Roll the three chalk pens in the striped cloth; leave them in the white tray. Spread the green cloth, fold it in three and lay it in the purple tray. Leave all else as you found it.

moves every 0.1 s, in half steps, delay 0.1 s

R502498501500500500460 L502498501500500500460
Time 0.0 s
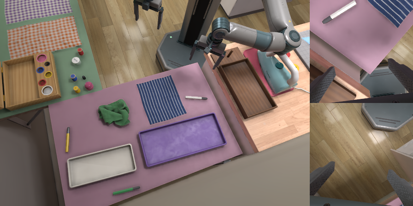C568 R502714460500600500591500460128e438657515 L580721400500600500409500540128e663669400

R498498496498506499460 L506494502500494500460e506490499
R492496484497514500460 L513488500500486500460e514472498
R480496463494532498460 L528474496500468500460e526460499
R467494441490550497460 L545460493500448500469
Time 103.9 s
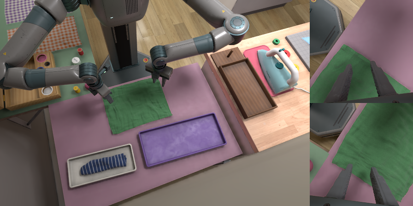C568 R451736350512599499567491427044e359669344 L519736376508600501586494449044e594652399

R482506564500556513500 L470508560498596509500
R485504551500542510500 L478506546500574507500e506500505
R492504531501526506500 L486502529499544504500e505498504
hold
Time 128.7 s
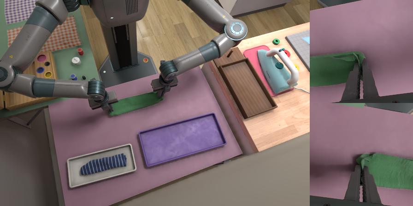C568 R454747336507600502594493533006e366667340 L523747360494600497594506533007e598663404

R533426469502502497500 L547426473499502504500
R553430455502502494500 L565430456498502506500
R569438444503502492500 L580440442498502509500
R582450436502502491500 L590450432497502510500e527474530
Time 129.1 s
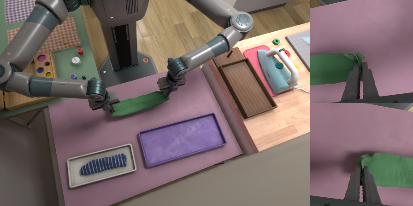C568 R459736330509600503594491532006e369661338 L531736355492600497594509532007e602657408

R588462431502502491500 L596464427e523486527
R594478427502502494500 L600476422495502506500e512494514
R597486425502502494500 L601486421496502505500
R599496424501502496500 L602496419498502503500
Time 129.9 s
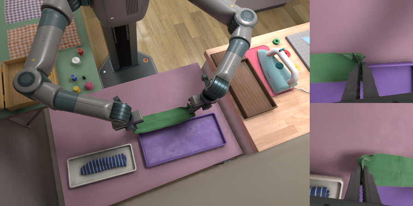C568 R491730307515599506594484529006e398659330 L564730329484599496594517529007e606655412

R591510431498502496500 L592510426497502500500
R583520435 L586520431
R575530439498502499500 L579528437498502499500
R565538449 L568534446
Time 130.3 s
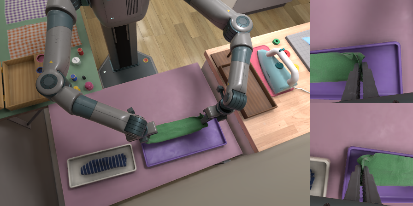C568 R506731295517598506594482528006e416661330 L579732317483598495594518528007e601657406

R554542458497502500500 L555540456
R536546472 L539544471
R517548483 L522546484
R505546494 L509544494
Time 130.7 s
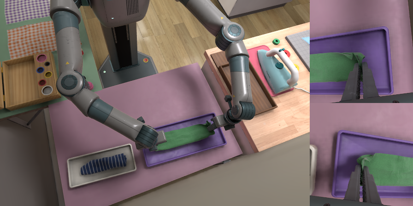C568 R515738288517598506594482528006e432664332 L588739310482598496594518527007e592662398

R498542499 L503540500
R497530500 L500526503
L500516503
R496506502
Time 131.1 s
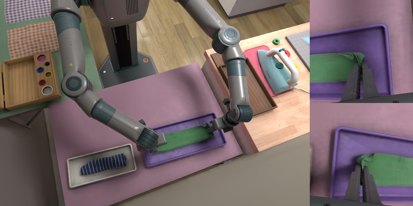C568 R516745288517598505594482528006e434668333 L589745309483598495595518527007e590665397

R493500502500500500511 L502500504500500500510
R486496499 L510496507
R478492496 L517490510
R472476494 L524476511
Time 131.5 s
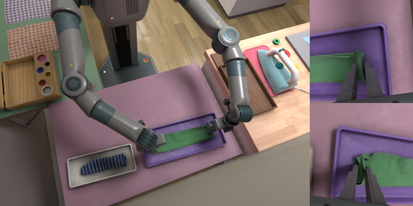C568 R514745287517598505595482528017e434669333 L590746309483598495595518527017e589666397

R466460495 L526458512
R464434498 L525434516
R464416505 L522416524
R456402522 L518400543
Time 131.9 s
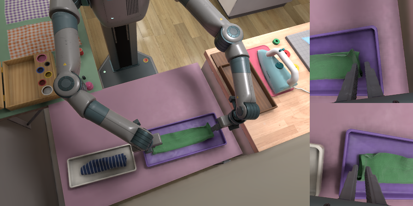C568 R510739286517598505594482528017e428666332 L595739311483598495595518528017e592663398

R446398542e423442490 L514396565
R439396559e412444492 L508396583
R438400566500500500523e415446494 L502400591500500500523
R449420562 L499418579e552458564
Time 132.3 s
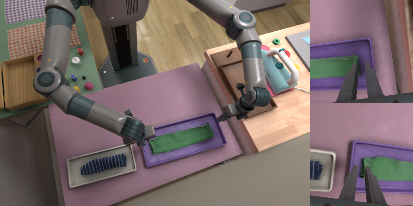C568 R501723292517598504594483528023e416657330 L597723321484598495595517528017e603654408

R463442547 L496440559
R478466526 L498466533
R489484512
hold
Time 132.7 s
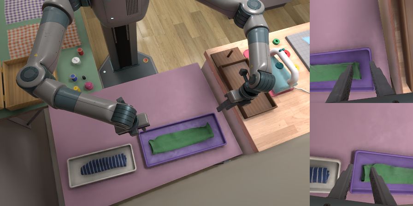C568 R495713299517598504594482528040e405651329 L597713330484598495595517528040e611648419

L498498503
hold
hold
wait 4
L496498502
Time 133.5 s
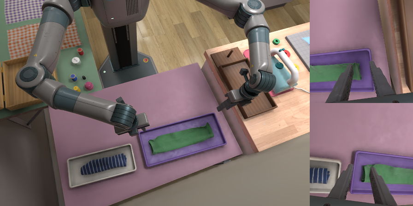C568 R495713300517598505594482528040e405651329 L597713330483598495595518528040e611648419

R497498500
hold
hold
hold
hold
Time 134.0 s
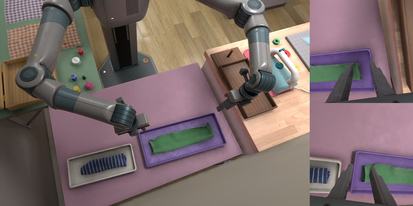C568 R495713299517598505594482528040e405651329 L597713330483598495595517528040e611648419

hold
hold
hold
hold
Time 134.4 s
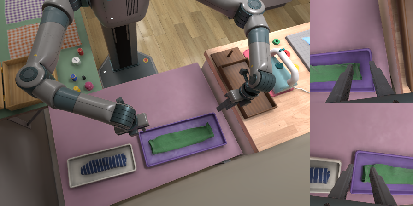C568 R495713299517598505594482528040e405651329 L597713330483598495595518528040e611648419

done
